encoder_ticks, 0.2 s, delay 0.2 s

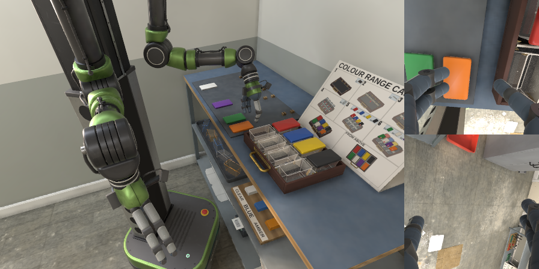R joints 47 -23 126 -2 -109 -13, 294 -427 174, 46 -31 -83, 69 -47 56, 126, tips 0 -75 146, 12 74 147, -12 74 147. L joints 13 -17 107 38 -74 109, 387 227 87, 1 0 -100, 61 -79 0, 59, tips 0 39 146, 12 -38 147, -12 -38 147. Torso joints 816. Base. Camera 513 -628 643, -31 73 -60, 94 33 -9
2578,1790,3481,2030,805,1901,126,0,-75,146,12,74,147,-12,74,147,2200,1854,3266,2477,1201,3284,59,0,39,146,12,-38,147,-12,-38,147,816,0,0,2048

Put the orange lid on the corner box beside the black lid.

2578,1790,3480,2030,806,1902,126,0,-75,146,12,74,147,-12,74,147,2238,1789,3277,2492,1219,3220,60,0,39,145,12,-38,147,-12,-37,146,816,0,0,2048
